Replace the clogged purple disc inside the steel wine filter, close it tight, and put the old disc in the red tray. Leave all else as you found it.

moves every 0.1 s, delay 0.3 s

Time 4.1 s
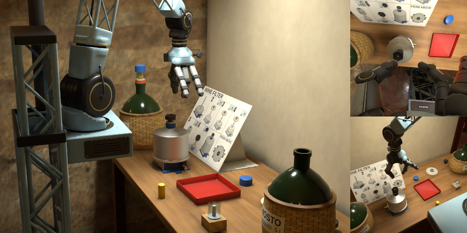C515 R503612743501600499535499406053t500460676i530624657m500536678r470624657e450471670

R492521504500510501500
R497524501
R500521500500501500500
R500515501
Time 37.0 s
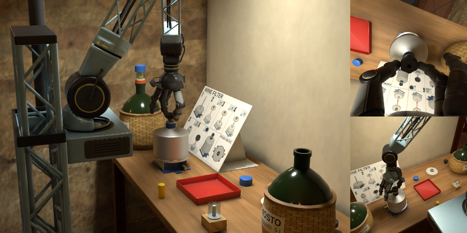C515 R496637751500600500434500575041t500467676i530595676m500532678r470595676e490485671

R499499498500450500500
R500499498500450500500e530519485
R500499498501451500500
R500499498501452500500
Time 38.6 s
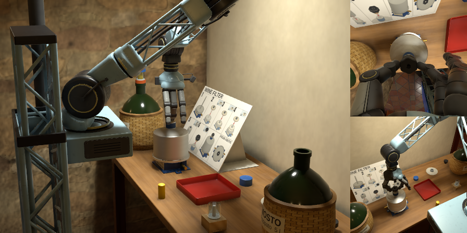C515 R496637751500600500523500403040t500467676i530595676m500531678r470595676e530517652

R500499499
R500497499
R500496499
R500495500
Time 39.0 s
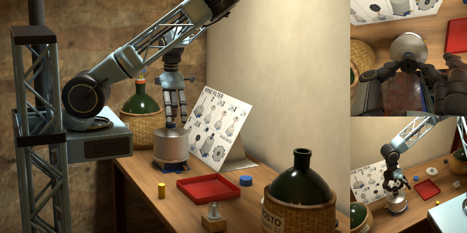C515 R496637751500600500523500403040t500467676i530595676m500531678r470595676e531518652

R500495500
hold
hold
R500499500
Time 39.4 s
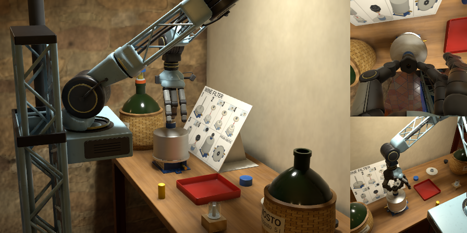C515 R496635751500600500523500403040t500467676i530595676m500531678r470595676e530517651

hold
hold
R500492500500503500500
R500483500500505500500
R500476498500508500500e491488491
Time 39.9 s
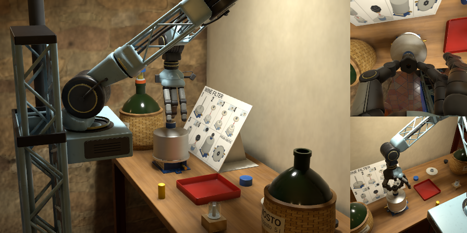C515 R496635751500600500523500403040t500467676i530595676m500531678r470595676e530517651

R501476496500511500500e490487489
R503484492500514500500
R504495487500517500500
R506506482499519501500
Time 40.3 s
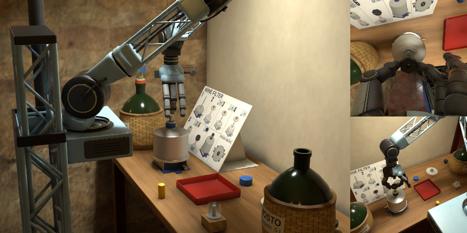C515 R496629751500600500516500401040t500467676i530595676m500531678r470595676e528513649

R508513477499520501500
R509519473500524500500
R510522469500528500500
R510524466500530500500
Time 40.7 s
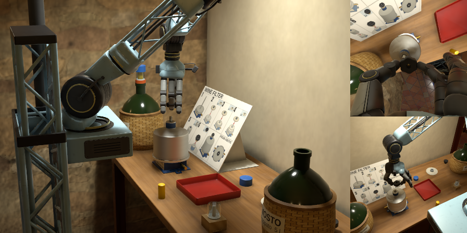C515 R498626745500600500492500400040t500467676i530595676m500531678r470595676e523507643

R512525466500531500500e487488486
R511526466499530500500
R511528468499529500500
R510532471500526500500
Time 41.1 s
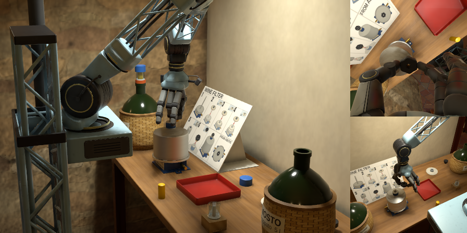C515 R502635733500600500454500411040t500467676i530595676m500531678r470595676e517502637

R508535475500522500500
R506537481500517500500e510509512
R504537487499512500500e514513515
R502537490499508500500e517517519
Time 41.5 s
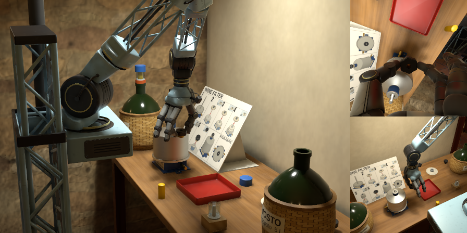C515 R506647719500600500421500438040t500467676i530595676m500531678r470595676e514499635

R502538493500506499500e519519521
R501539496500504499500e522523522
R500539498
R500535500
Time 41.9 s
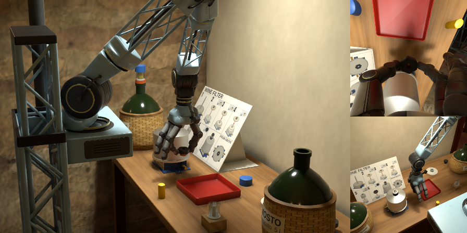C515 R508664712499600500410500455040t500467676i530595676m500531678r470595676e520504641

R500530500500500500500
R500521500
R500515499
R500508500
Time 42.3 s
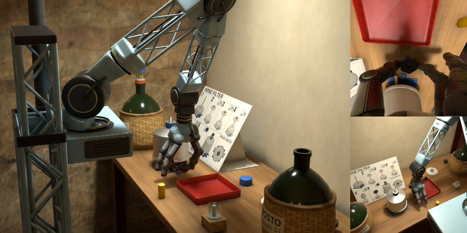C515 R508680712500600500409500459040t500467676i530595676m500531678r470595676e529515650

R500504500t500507498m500489497
R500501500t500502499m500496499
Rt500499500m500501500
hold
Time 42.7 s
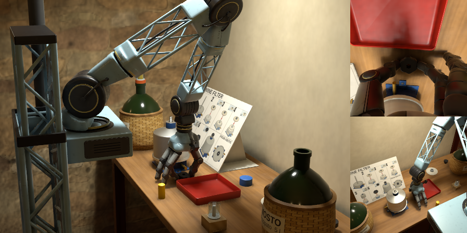C515 R508687711500600500409500459040t500467676i530595676m500531678r470595676e533521653

Rt500499500m500501500
Rt500499500m500501500
Rt500497500i500502499m500503500r500502499
Rt500493500i500511495m500506500r500511494
Rt500495500i500516491r500517491
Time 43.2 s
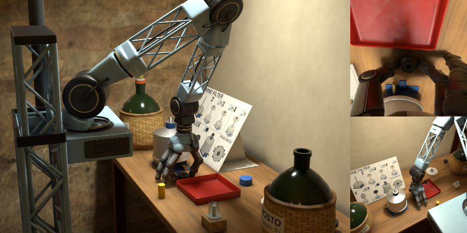C515 R508688712500600500409500459045t500465676i530595676m500533678r470595676e533522653

Ri500520488m500503500r500517490
R500500500500499500500i500518488r500515490
Ri500513490r500513490
R500495500i500508494r500510492e499497496
R500487500r500506495e493490493
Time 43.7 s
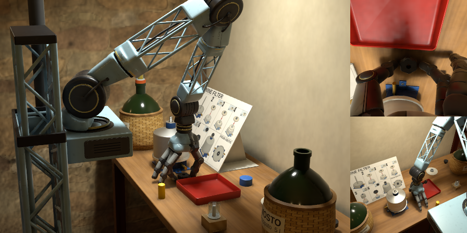C515 R508688711500600500409500459055t500460676i530610668m500538678r470610668e534522653

R500476500e485479490
R500466500e478470486
R500459500500501500500r500501499e474466482
R500456501500502500500i500500499e472467478
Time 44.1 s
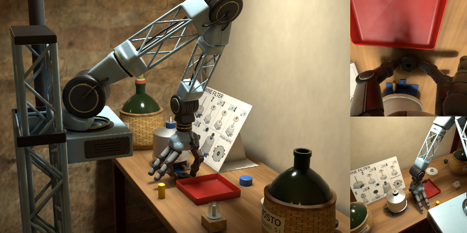C515 R508685711500600500409500458055t500460676i530625657m500538678r470623658e532520652

R499456503500504500500e472470478
R498456505500507500500i500502498
R497458509500511501500i500505496
R496460513500516501500
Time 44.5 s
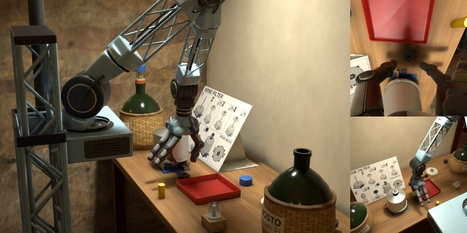C515 R508669712500600500409501459055t500460676i530624658m500538678r470624657e521506645

R495463518500522501500i500503497
R493467522500528501500
R491472526500532501500
R491477528500535501500
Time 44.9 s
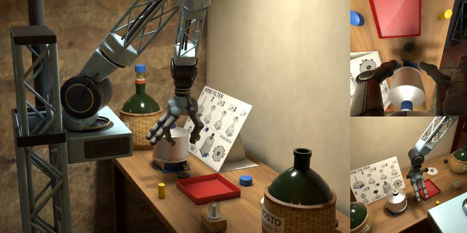C515 R507651715501600500403501474055t500460676i530624657m500538678r470625657e509494639

R491480529500536501500
R491481529500536501500
R491481528500536501500e481490521
R490482528500536501500e481491520
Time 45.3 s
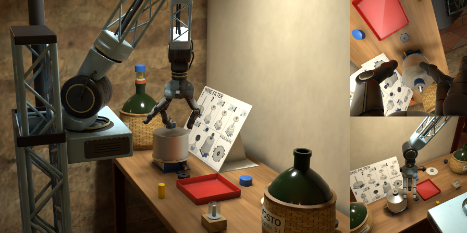C515 R504639725500600500402500520055t500460676i530625656m500538678r470625657e497486646

R491482527500535500500e481492519
R491483526500533500500e482494517
R492485522500528501500e485495515
R494489518500523501500e489497512
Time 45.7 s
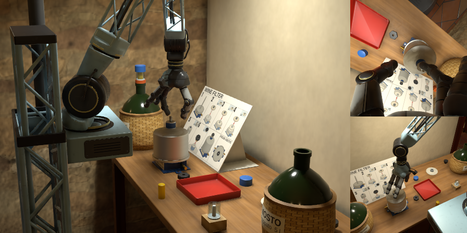C515 R500631738500600500426500568055t500460676i530625656m500538678r470625657e488481655

R496497514500518500500
R497508511500513500500
R498515507500509500500
R499515503
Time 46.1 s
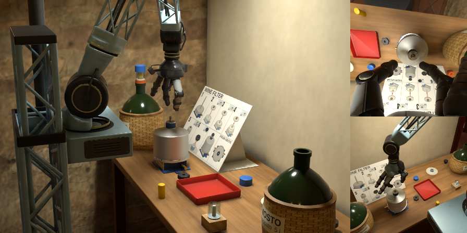C515 R497624747500600500462500592055t500460676i530625656m500538678r470625657e481479662

R499510500
R500506499
R500504499
hold
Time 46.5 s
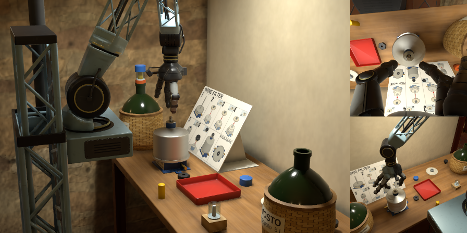C515 R496629751500600499476501597055t500460676i530625656m500538678r470625657e483481668

R500500500
hold
hold
hold
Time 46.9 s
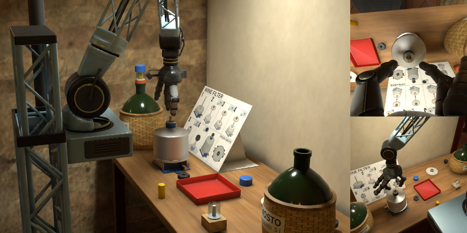C515 R496631750500600500475500597055t500460676i530625656m500538678r470625657e484481668

R500506500
R501514500
R501521501
R501524501
R500523500
R500519500
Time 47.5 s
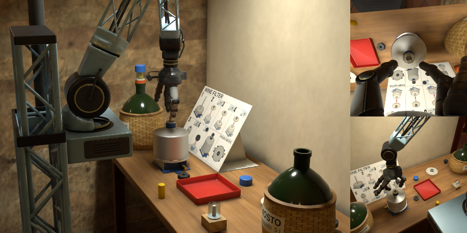C515 R496634750500600500475500597055t500460676i530625656m500538678r470625657e486482670

R500514500
R500510500501500500500t500502500m500498500
R500506500t500505500m500495500
R500503500
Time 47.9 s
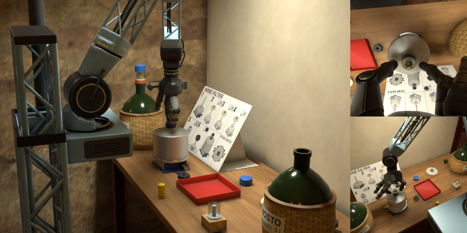C515 R496643751500600500475500597055t500460676i530625656m500538678r470625657e491487676

R500501500t500505500m500495500
Rt500505500m500495500
Rt500505500m500495500
Rt500505500m500495500
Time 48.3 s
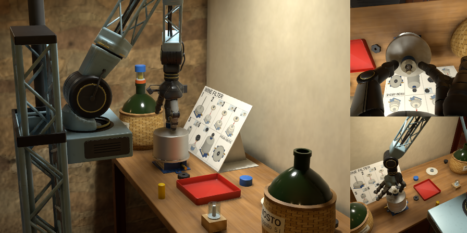C515 R496646751500600500475500597048t500463676i530625656m500534678r470625657e492488677

Rt500505500m500495500
Rt500503499i500499501m500495499
Rt500511497i500494505m500483495r500496504
Rt500518494i500493506m500472489r500493506
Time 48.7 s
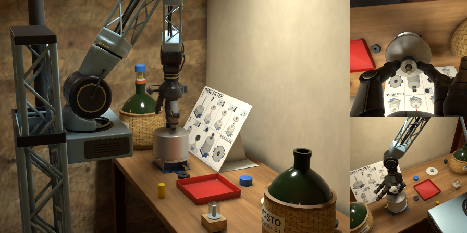C515 R496646751500600500475500597038t500468676i530625656m500529678r470625657e492488677

Rt500521493i500493506m500469487r500493506
Rt500522492i500492506m500468487r500492506
R500498500i500492506r500492506
R500490500i500492506r500492506
R500481500i500492505r500492505
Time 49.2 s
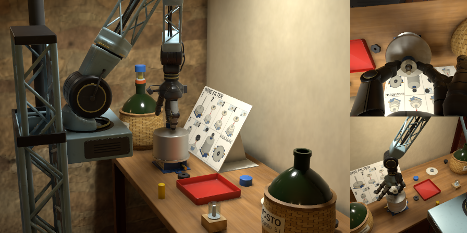C515 R496646751500600500475500597034t500470676i530619662m500527678r470619662e492488677

R500470500i500492505r500492505
R500462499i500492505r500492505
R500459500i500492504r500492505e483486478
R500460500
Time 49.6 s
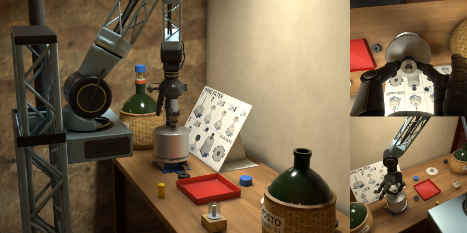C515 R496643751500600500475500597033t500470675i530609669m500527678r470610669e491486675

R501461500
R500461500i500496502
R500461500
R500462500
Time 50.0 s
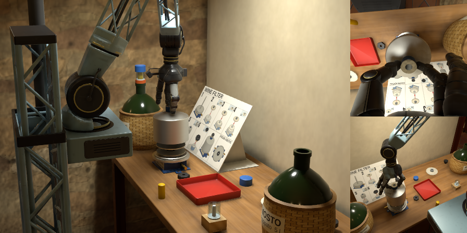C515 R496628751500600501475500597033t500470675i530599674m500527678r470600674e483480666

R500462500
R501462499
R502465496
R504470493
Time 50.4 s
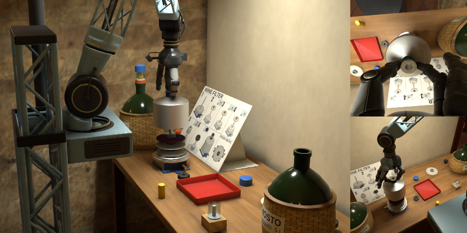C515 R496612751500600501475500597033t500470675i530595676m500527678r470599675e472475660

R509481485
R513492477499499500500
R518501469500498500500
R521506463500498500500
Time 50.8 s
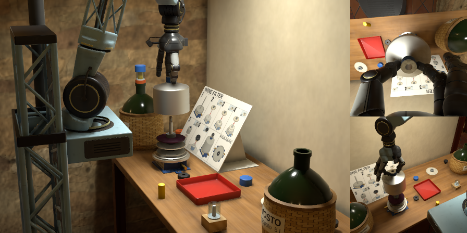C515 R497598749500600501475499597033t500470675i530595676m500527678r470599675e461471656

R524509455
R527511450499498500500
R528512448499498499500
R528512448499498499500
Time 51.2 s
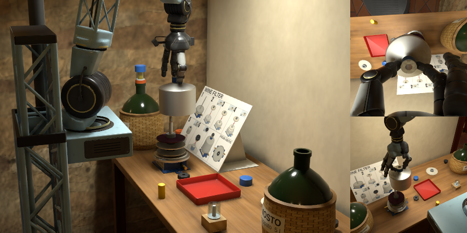C515 R504598737500600501473499596033t500470675i530595676m500527678r470599675e452468652

R527514448499498499500
R527515449500498499500
R528518450499498500500e515502486
R527520450499498500500e523504482
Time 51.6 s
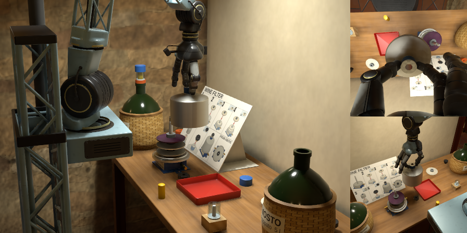C515 R515603716500600500470500595033t500470675i530595676m500527678r470599675e447467650

R527522451499498499500
R525523452499498499500
R525526453499498499500
R526528454499498499500
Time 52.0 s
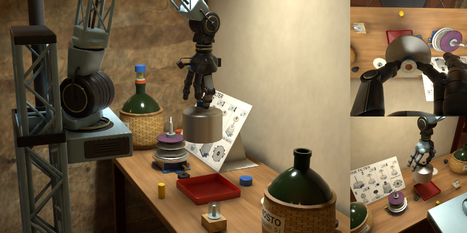C515 R526612694499600501467499594033t500470675i530595676m500527678r470599675e453468644

R525529454499498499500
R524529455500498499500
R524529455500498499500
R524529456499498499500
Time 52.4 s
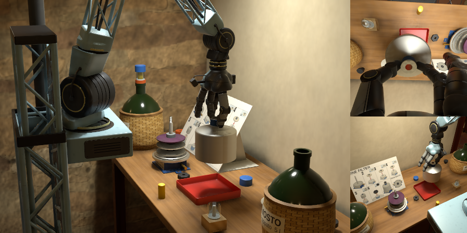C515 R536623674499600500464500593033t500470675i530595676m500527678r470599675e465472634

R523528459499498499500
R521526463499498499500
R516525469
R512526478
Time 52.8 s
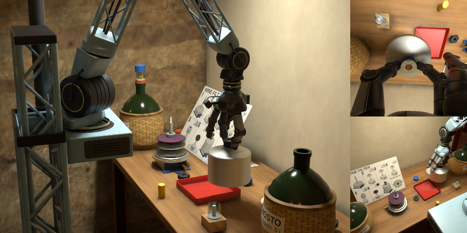C515 R546636654499600501461499592033t500470675i530595676m500527678r470599675e479479623

R508527488e524517489
R504527495e523516494
R501521499e518512500
R500514501e512508503
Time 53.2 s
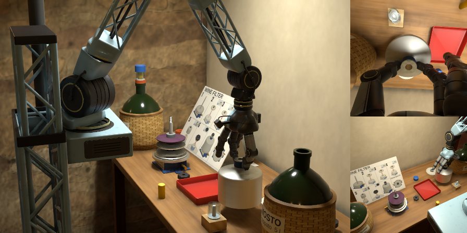C515 R553648641500600500459499591033t500470675i530595676m500527678r470599675e490486614

R500507501e506504503
R500505500500499500500t500516495m500475491e504502502
Rt500505499m500491498
Rt500499500m500500501
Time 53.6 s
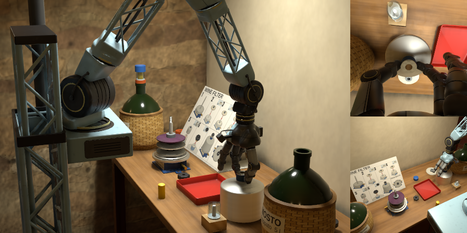C515 R554658639500600500459500591033t500470675i530595676m500527678r470599675e498492612

Rm500501500
hold
Rt500500499m500501499
Rt500498500m500503500
Rt500493500i500510495m500508500r500508495
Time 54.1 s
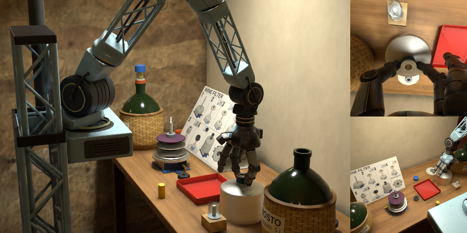C515 R554659639500600500459500591038t500468676i530595676m500529678r470599675e499492613

Rt500490500i500517491m500509500r500515491
Rt500492500i500522486r500515490
Rt500496500i500518487m500503500r500514490
Rt500499500r500510492
Ri500507494r500509493
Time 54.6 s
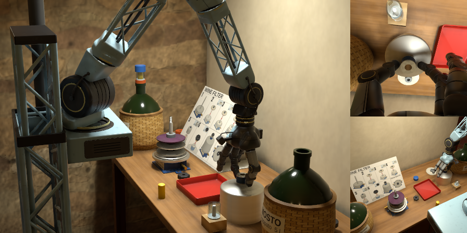C515 R554660639500600500459500591049t500463676i530604672m500536678r470606671e499492613

R500499500500499500500i500504496r500506495
R500493500
R500484500500500500500
R499475501i500501499
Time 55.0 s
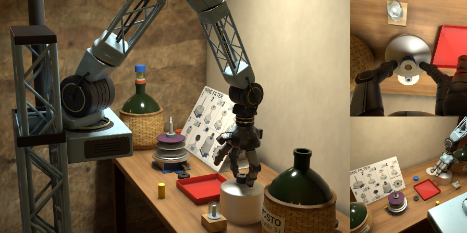C515 R554660639500600500459500591056t500459676i530622660m500538678r470621660e499492613

R499469502
R496470508500501500500
R491475516
R486483525500501500500
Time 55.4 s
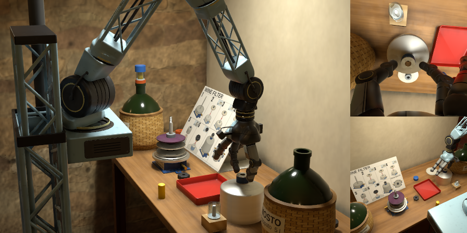C515 R554653640500600500458500591056t500459676i530624657m500538678r470625657e494489613

R483489531
R479491540500502501500
R475490547500503501500
R473490551
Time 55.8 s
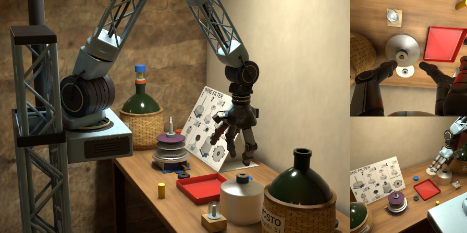C515 R551643646501600500459500591056t500459676i530624657m500538678r470625657e485483618

R472490552501502500500
R472490552501502501500
R471490553501503501500
R471490553
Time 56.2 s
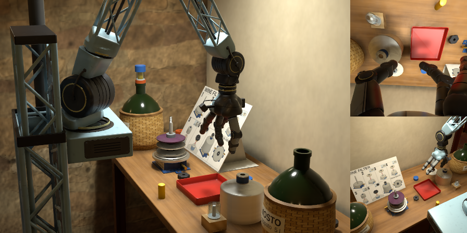C515 R541639665500600499462501593056t500459676i530624657m500538678r470625657e480478629

R471490552501502501500
R472489552501502501500e494498518
R472490553501502501500e496499517
R472490553501502501500e497500519
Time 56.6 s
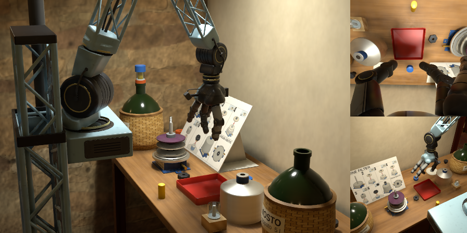C515 R529635687501600499466501594056t500459676i530624657m500538678r470625657e475475640

R472490553501503500500e498500520
R472489552
R472490552500502501500
R472490551500502501500
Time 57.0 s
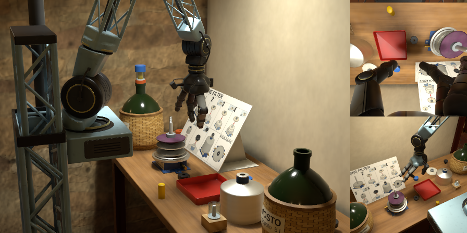C515 R518630710500600500469500595056t500459676i530624657m500538678r470625657e472474649

R474491549501502501500
R477492542501502501500
R481495535
R485503527501501501500
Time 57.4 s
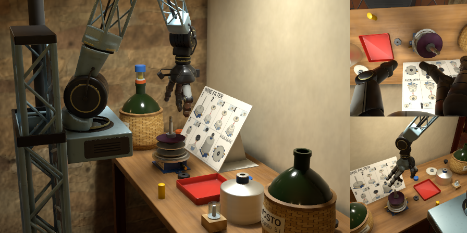C515 R506626732501600499472501596056t500459676i530624657m500538678r470625657e473474658

R489512521501501500500
R493521513
R497525506
R499522501
